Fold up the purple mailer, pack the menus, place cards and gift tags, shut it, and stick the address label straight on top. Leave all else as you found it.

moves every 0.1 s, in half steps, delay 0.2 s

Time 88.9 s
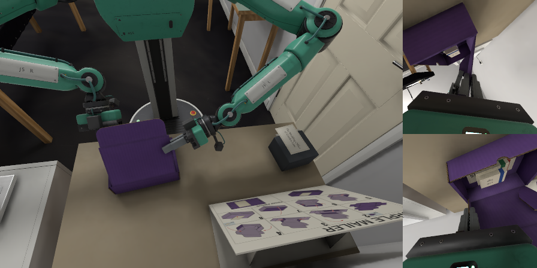C556 R433639320515569429599490511002e337570352 L476633322413530460515441421005e589579397

hold
R493504510505494504516 L500504506489502496500
R488500519508486509500 L498508512478502495500
R486484531513482512500 L498510514478500495500
R483468536518482516500e482450511 L498506514483500495500e501522509
R462458514526486516500 L499506510485500495500e502530513
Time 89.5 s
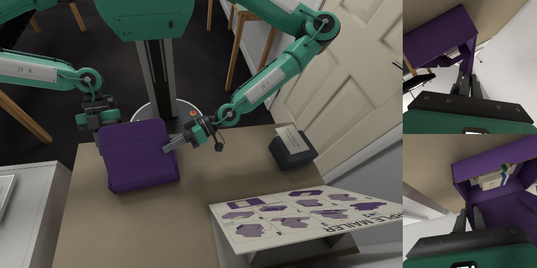C556 R432640321516571431598493516018e336569353 L476635323413529459514435425005e590582399

R448452484531492514500 L499508510485500495500e502534515
R467438471533498510500 L498508508487500496500
R505426478533500508500 L498504508490500499500
R552436501531500507500
R587454525525500508500e588458443 L501502502498502499500
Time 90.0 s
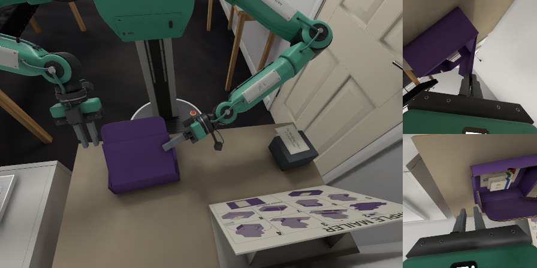C556 R423628322513586451597500525018e328554359 L475637325415527455511425435005e591591404

R605476541519500506500e609468437 L501498502498502499500
R604488542515500505500e609478444 L501498502
R587500537510500503500e591492457
R570506530e573498468
R561510527502500499500
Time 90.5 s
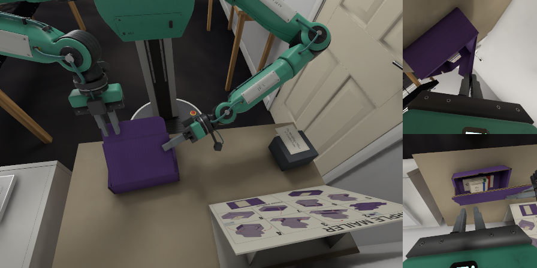C556 R444618327507595471597500525018e349544347 L475637326415526455511424436005e591592404

R556512528
R530522532 L499500504498500499500
R505534539500500500500 L499500504496500499500
R491546537 L498502506492500498500
R491556531e504526493 L498502506490500497500
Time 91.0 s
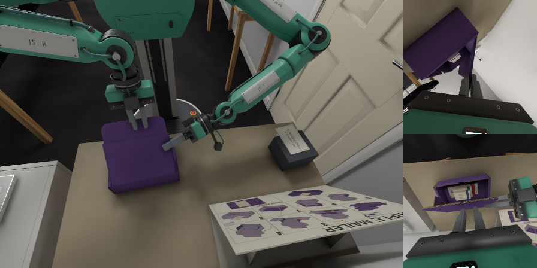C556 R460623336507596473597500524018e366546341 L475638326415526454511423437005e591593405

R490562524500500500500 L499502504492500500500
R492562519498500499500 L499500504491500501500
R495558509494500498500 L499500504489498501500
R498554499492500498500 L499502504488498498500
R500550492492500500500 L498500506487498500500
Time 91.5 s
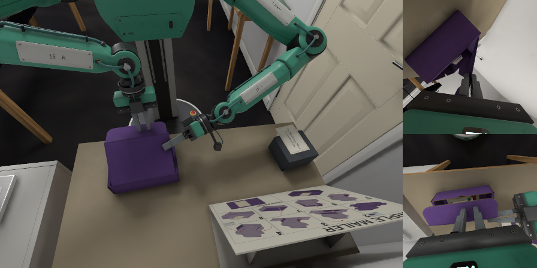C556 R458635341508596472597500524018e368552339 L475640327415524453508418443005e591597407

R501544482492500500500 L498500508489500503500
R503536478492500498500 L496506511487502500500
R503528478492500498500e505518497 L495508511484502499500
R501522484492500498500e507512498 L494514513480502496500
R500516492492500498500 L496516513478502495500
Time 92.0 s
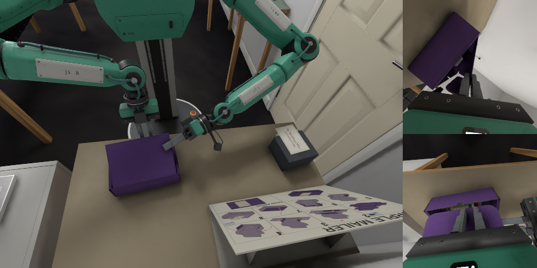C556 R459646339509593465597500525018e370560338 L475641328416521449506412454005e591605411

R497488510 L496514511
R489458522500500500500 L498506508496502499500
R476436511513500504500 L496502507
R466436489525500506500
R481464461520500504500e469468512
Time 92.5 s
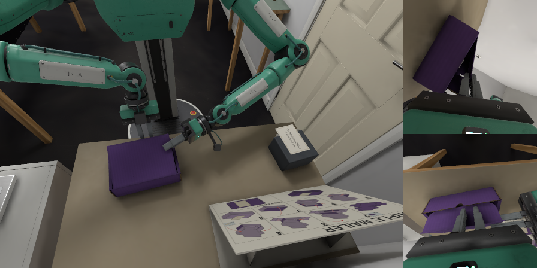C556 R458645340510592462597500525018e368557339 L474644329417516447504406465005e589613417

R501502444e496496501
R509524457502500501500e512514495
R504528480
R501520496
R497514503
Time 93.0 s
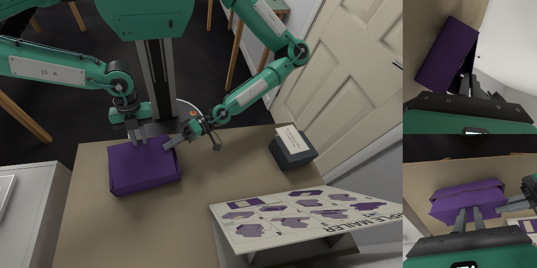C556 R456640331507596473597500525018e365554340 L474645329417517447503406465005e589613417

hold
hold
L499498502500500500500
hold
hold
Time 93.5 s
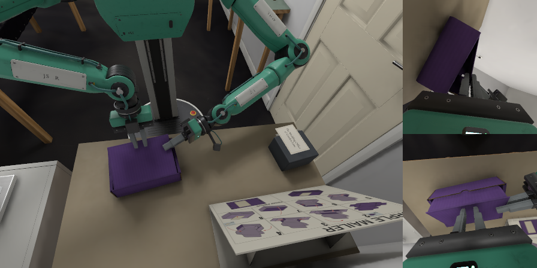C556 R456642330507596473597500525018e365555340 L474645330417518447502406466005e589613416

hold
hold
L499498502500500500500
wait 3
L498496501499500502511
hold
L499498502502500501500
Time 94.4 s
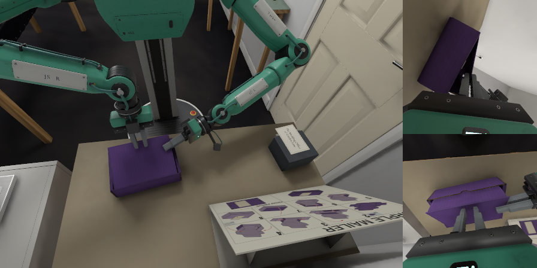C556 R456642330507596473597500525018e365555339 L474646330417518447500406467013e589613416

L499500502
L503498503501500502500
L524488516500500506500
L549476530
L574474544499498502500
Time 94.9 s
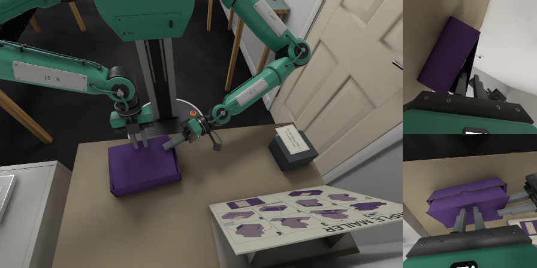C556 R456643330507596474597500525018e365556339 L476645331417517447502406466017e590613418

R499504504 L587476550496494501500
R499512504 L596484555492490498500
R498518506 L597490553490484497500
R498524508 L597492551490482497500
R498526508 L600494549490482497500
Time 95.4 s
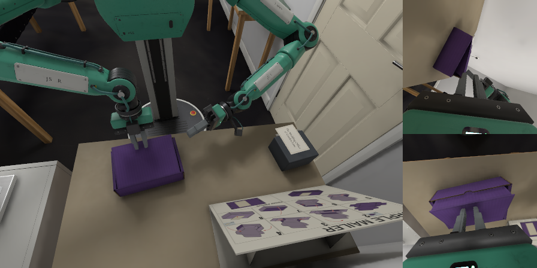C556 R456644330507596473597500525018e365556339 L496640342420516442504405469016e601607436

R498524508 L600496543489482496500
R498522506 L600500537489480496500
R499522504 L603506532490480497500
R497522503 L606510528490480497500
R498518501 L609512525489480495500
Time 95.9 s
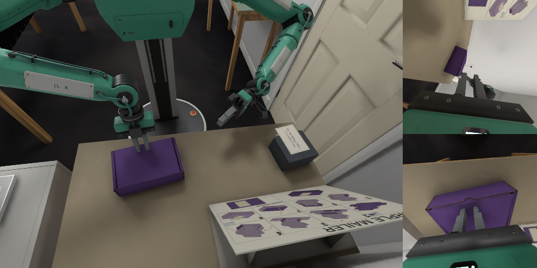C556 R456651332507596473597500525018e366561339 L526640355433512427505402479016e605605473

R498512501 L609512525489480495500e492484567
L609512525489480496500e493484558
R498510501 L609514527489480496500e489490557
R498490501e502488501 L608514529490480497500
R498466501 L608512529490480497500
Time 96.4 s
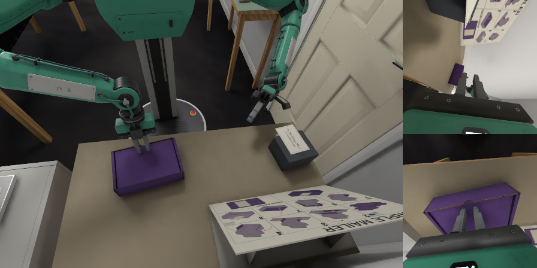C556 R456653332507596473597500525018e366563339 L555643362447507416503401490016e603600491

R498460493501486502500 L610512532489480496500
R497474489503470505500 L605512532489480496500
R498486485503464505500 L586518514492484498500
R498490485505462506500 L562522490494488498500
R499490483505462506500e499482502 L532516483496492499500
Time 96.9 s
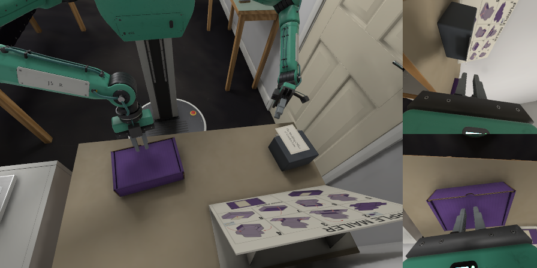C556 R456646330508597476591502541018e365557339 L583647369461501408501400498016e599600501

R497490482505462506500
R498488485502460507500
R496488484502462507500
R498488485505462506500
R496490484505462506500
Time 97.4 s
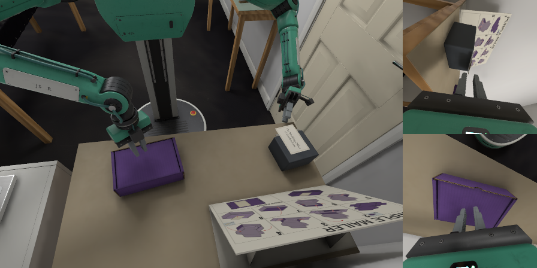C556 R456644325509598483571505570018e364554340 L587649367465500406500400500016e598604500

R496490484503462505500e504494499
R496490484503462505500e509492499
R496488484504460507500
R496490484504462507500
R496488484503462505500
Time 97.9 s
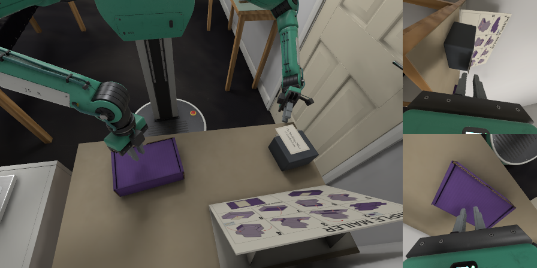C556 R455642321509599489545506589018e364552340 L587649367465500406500400500016e598604500

R496490484503462505500
R496490484505462506500
R496490484504462507500
R496490484502462507500e516496496
R496488484503462505500e516494496
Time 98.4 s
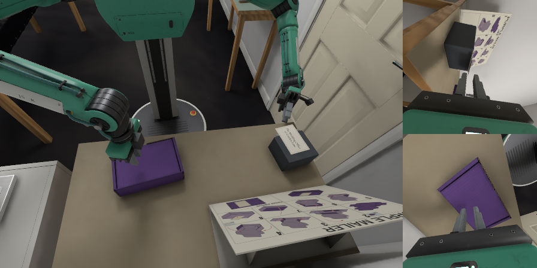C556 R455639316506600496511504599018e366552339 L587649367465500406500400500016e598604500

R495488484503462505500
R494490486505464506500
R497494491503476505500
hold
R498498501
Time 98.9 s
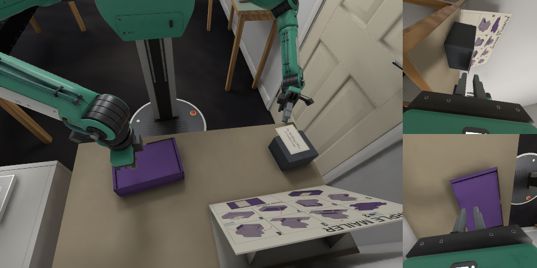C556 R454637312500600500477500597018e369552339 L587649367465500406500400500016e598604500

hold
R498498501
hold
R498498501
R496498501 L496496501
L496496501
hold
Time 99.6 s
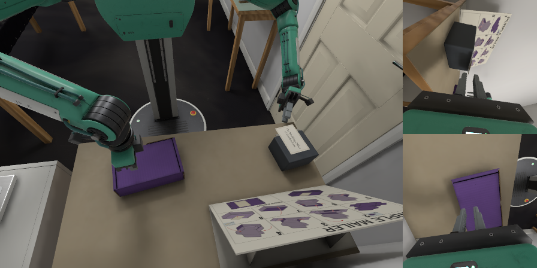C556 R455637311500600500476500597018e370552339 L587649367465500406500400500016e598604500

hold
L493498488500500500508
L488498471
L484498464500502500500
L484500464
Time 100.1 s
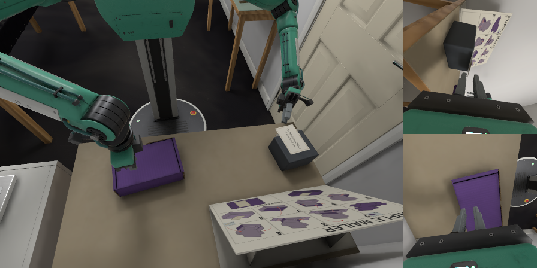C556 R454637311500600500476500597018e370552339 L586649365465500406500400500024e598605499

L485500466
L487498469
L491498481
L495498494
hold
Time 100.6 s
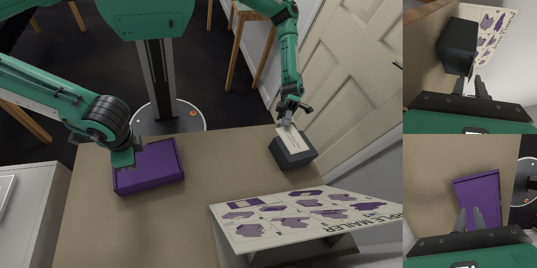C556 R454637311500600500476500597018e370552339 L583650355464500407501400500024e598610491

hold
L498496501500500500476
hold
hold
hold
hold
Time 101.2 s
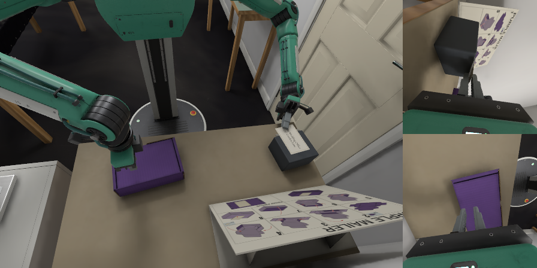C556 R454637311500600500476500597018e369552339 L583650355464500407501400500001e598610491

hold
R499498502500498500482 L498468501
R501498502500496500500 L493440502
R503498503 L465438498
R503498503500496500500 L434454490
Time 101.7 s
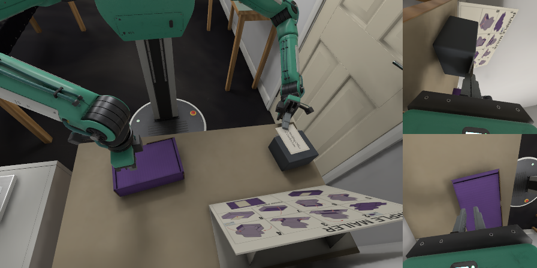C556 R455637311500600500475500597000e370552339 L583645355464500407500400500000e600607492

R503498503 L407474484
R503500503499496498500 L395490482
R503500503 L388496482
R501498502500498500500 L388496482
L390498483
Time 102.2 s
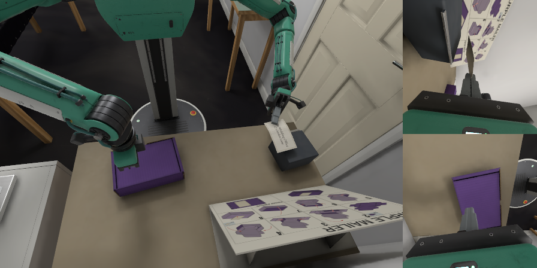C556 R456637312500600500472500596000e370552338 L562638351464500407501400500000e594617491

L388500482502500499500
L388500482
L388498482
L390498483
R499498502 L388498484
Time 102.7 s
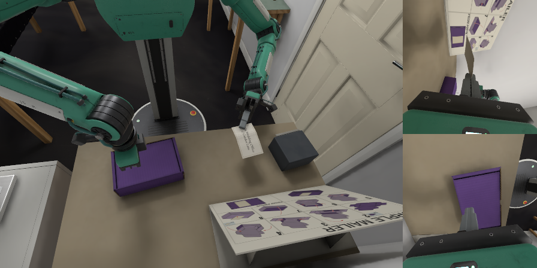C556 R456637312500600500471500596000e371552338 L536638346464501407500400499000e584632486

L388500482e422568459
L390500483502502501500e414566459
L388498482e410560460
L390498483e405552461
L390500483e401546461
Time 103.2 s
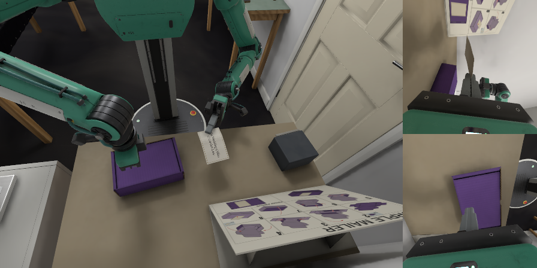C556 R456637312500600500471500596000e371552338 L507639341464502407500400498000e564650476

L390500483e398540465
L390500483502500501500e395532466
L390500483
L391500481
L395502482
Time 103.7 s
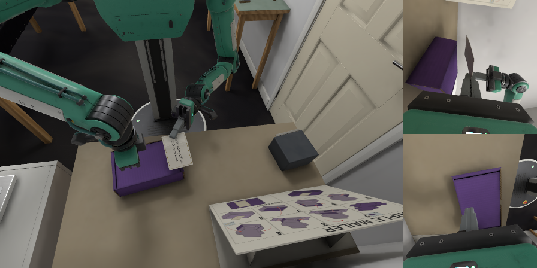C556 R456637312500600500471500596000e371552338 L475639335464502407501400497000e531663466

L408514486504500501500
L428528490508500502500
L459522496
L487508500
hold
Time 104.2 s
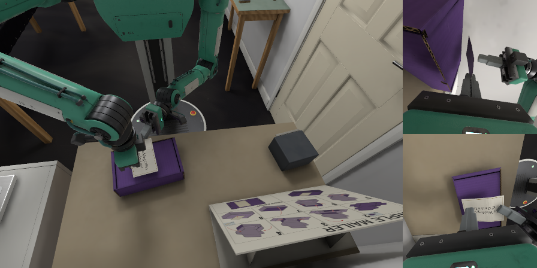C556 R456637312500600500471500596000e371552338 L450643330464505407502400494000e509665462

hold
hold
hold
R501498502 L502500501
L504500501
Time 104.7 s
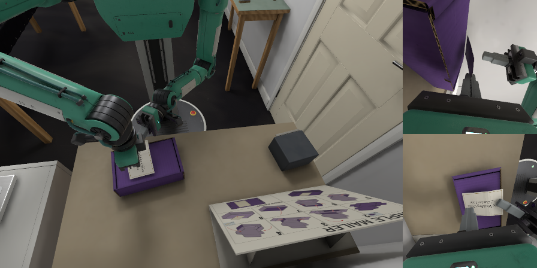C556 R456637312500600500471500596000e371552338 L450644330464505407502400494000e509665462

hold
hold
R501498502 L501498502
hold
R501510502 L502504501
R503530503500498500500e509514497 L503512497
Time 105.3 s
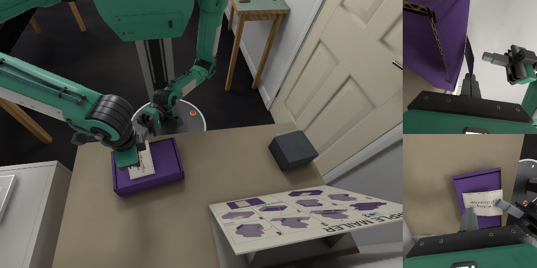C556 R456637312500600500471500596000e371552338 L450644330464505407502400494000e510665462

R503546505e512522495 L503518497
R503550503e512524495 L501518498
R501546502 L499512502
R501534502
R501526502 L501500502
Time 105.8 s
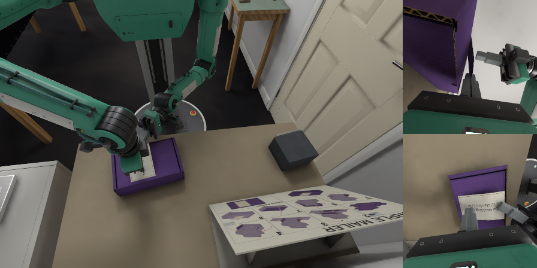C556 R457648312500600500470500595000e374557337 L450648329464505407502400494000e509665463

R501522502
R501514502
R501506502
hold
hold
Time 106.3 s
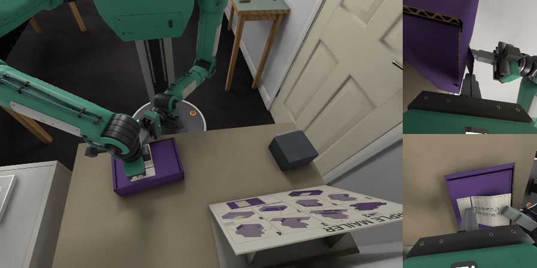C556 R457652312500600500470500595000e374560337 L451648329464506407501400493000e510664463

L501498502499500502510
hold
hold
hold
L503500511
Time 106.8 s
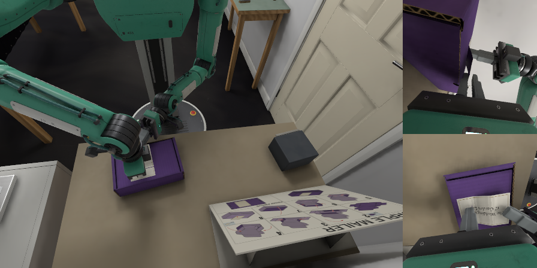C556 R457652312500600500470500595000e375560337 L451648329464505407502400494010e509665463

L503500532
L508496550
R499506502 L515490561
R497498510 L527478561
R492482527 L544466562
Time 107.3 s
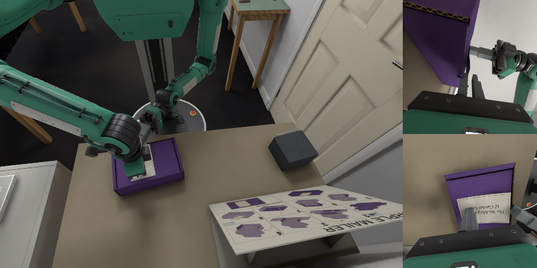C556 R457652312500600500470500595000e375560337 L452648336464505407502400494010e510664469

R490480541 L555456561
R488492545 L557452561e557488545
R489510534 L544462549e542490534
R495520517 L522482524500500500500e521494515
R499518504 Le504500499
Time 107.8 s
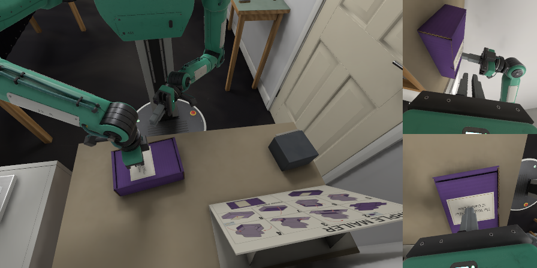C556 R455651320500600500470500595000e371558338 L464639352464505407502400493010e522662482

hold
R497498510
R492482527e491484503
R488480540e484478505 L499498502
R487492544
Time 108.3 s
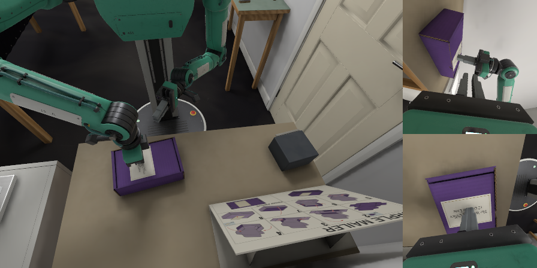C556 R453652323500600500470500595000e369558338 L465638353464505407502400493010e525662485

R489510536
R496520520
R501518504
hold
R503498497
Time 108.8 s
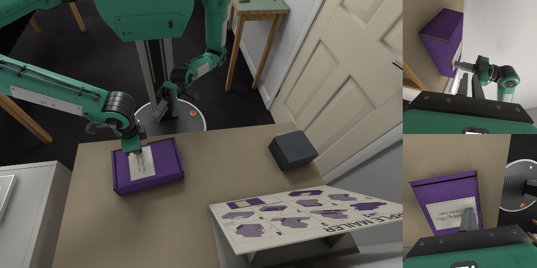C556 R451653330500600500470500596000e367558339 L465637354464505407502400493010e524662484

R505486485
R510478467
R516478455
R520490441
R523502425e538508491
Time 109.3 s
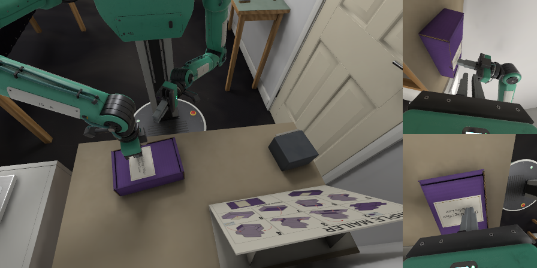C556 R453650325500600500470500595000e368557339 L465637353464505407502400493010e524662484

R519514437e538514491
R511518470
R501516496
hold
hold
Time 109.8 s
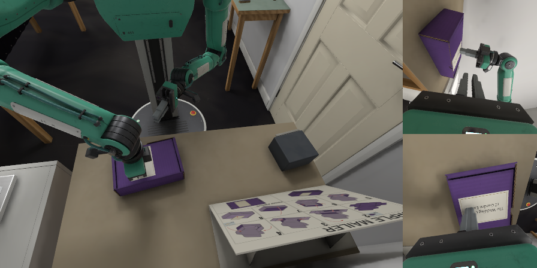C556 R457652311500600500470500595000e375560337 L465637354464505407502400493010e524661485

R499506504
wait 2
R499470504500500500540 L506492508500500500540
R494434505500500500540 L512484514500500500540
R479416508500500500540 L516480517500500500540
R458424514500500500540e451454516 L514480517500500500540
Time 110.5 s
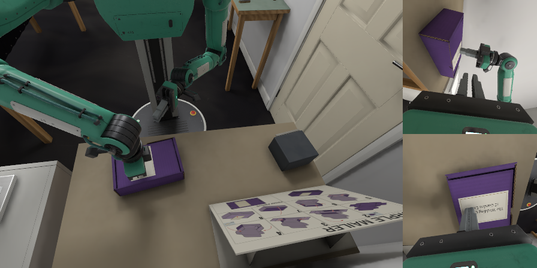C556 R457649311500600500470500595021e373557337 L466637354464506407502400493020e526661486

R438442519500500500530 L514480515500500500530
R426456521 L514480515
R420464523 L514480515
R419464525e420482536 L512484514
R420464523e428480538 L508488509
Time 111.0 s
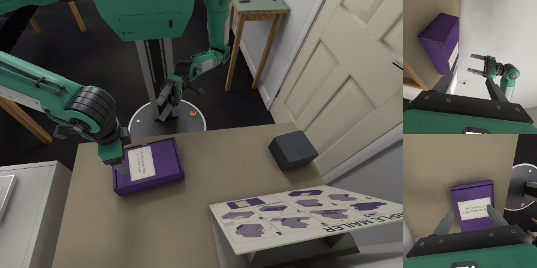C556 R443632315500600500470501595080e355548344 L470632358464506407502400493081e530660487

R426466523
R454478515
R483492507
hold
hold
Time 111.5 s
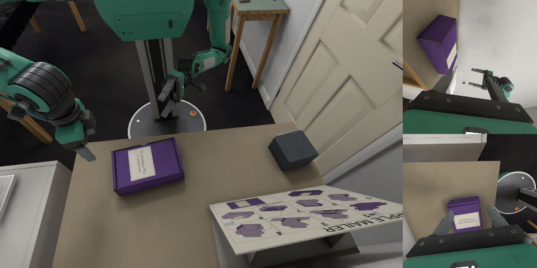C556 R425625320501600500470501595080e341545351 L471630360464506407502400493081e531660488

hold
hold
hold
hold
hold
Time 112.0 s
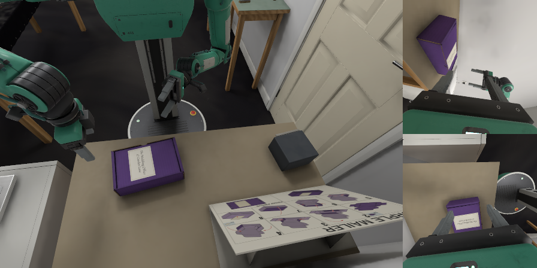C556 R425625320500600500470500595080e341545351 L471630359464506407502400493081e531660488

hold
hold
hold
hold
hold
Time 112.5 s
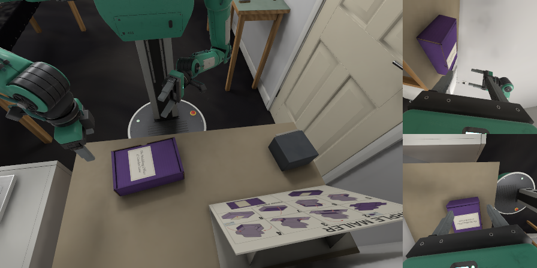C556 R426625320500600500470500595080e341545351 L471630359464506407502400493081e531660488

done
